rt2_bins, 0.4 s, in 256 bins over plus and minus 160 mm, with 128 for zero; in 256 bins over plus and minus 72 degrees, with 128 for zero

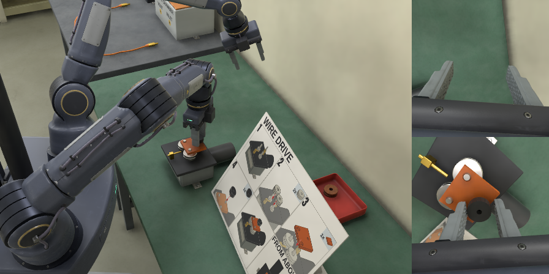R 399 231 121, 0 0 -100, 35 94 0, 36. L 546 442 255, 32 16 -93, 93 12 34, 70. Base. Camera 461 -808 1023, -3 76 -65, 100 4 0

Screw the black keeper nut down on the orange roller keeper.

0 127 128 128 128 128 212 172 128 128 128 128 128 128 93 128 128 128
